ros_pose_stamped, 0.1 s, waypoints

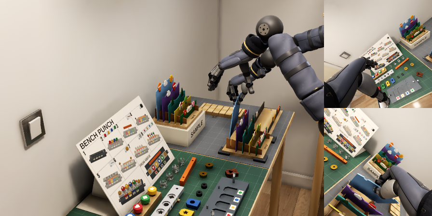R 502 84 210, 9 1 -100, 98 15 9, 0, tips 15 38 125, 21 51 126, 4 52 124, -13 50 122, -27 50 110. L 404 459 432, 0 0 -100, -100 0 0, 96, tips 15 12 123, 21 -106 124, 4 -106 125, -13 -107 122, -28 -104 102. Base. Camera 50 1599 929, 42 -80 -43, -89 -45 -4
right_pose: {position: {x: 0.5016, y: 0.0840, z: 0.2098}, orientation: {x: 0.649, y: 0.759, z: 0.033, w: 0.030}}
right_gripper: {position: 0.0000}
right_thumb: {thumb_x: 0.0150, thumb_y: 0.0375, thumb_z: 0.1246}
right_index: {index_x: 0.0210, index_y: 0.0507, index_z: 0.1256}
right_middle: {middle_x: 0.0040, middle_y: 0.0522, middle_z: 0.1236}
right_ring: {ring_x: -0.0128, ring_y: 0.0503, ring_z: 0.1218}
right_little: {little_x: -0.0272, little_y: 0.0500, little_z: 0.1097}
left_pose: {position: {x: 0.4039, y: 0.4588, z: 0.4317}, orientation: {x: 0.707, y: -0.707, z: 0.000, w: 0.000}}
left_gripper: {position: 0.0960}
left_thumb: {thumb_x: 0.0150, thumb_y: 0.0120, thumb_z: 0.1231}
left_index: {index_x: 0.0211, index_y: -0.1057, index_z: 0.1242}
left_middle: {middle_x: 0.0040, middle_y: -0.1062, middle_z: 0.1253}
left_ring: {ring_x: -0.0126, ring_y: -0.1069, ring_z: 0.1215}
left_little: {little_x: -0.0281, little_y: -0.1044, little_z: 0.1022}
base: {forward: 0.0000, left: 0.0000, turn_left: 0.000}

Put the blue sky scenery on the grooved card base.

right_pose: {position: {x: 0.5040, y: 0.0849, z: 0.2056}, orientation: {x: 0.682, y: 0.731, z: 0.002, w: 0.007}}
right_thumb: {thumb_x: 0.0160, thumb_y: 0.0513, thumb_z: 0.1198}
right_index: {index_x: 0.0203, index_y: 0.0476, index_z: 0.1239}
right_middle: {middle_x: 0.0041, middle_y: 0.0526, middle_z: 0.1242}
right_ring: {ring_x: -0.0122, ring_y: 0.0481, ring_z: 0.1219}
right_little: {little_x: -0.0270, little_y: 0.0498, little_z: 0.1097}
left_pose: {position: {x: 0.4036, y: 0.4588, z: 0.4317}, orientation: {x: 0.707, y: -0.707, z: 0.000, w: 0.000}}
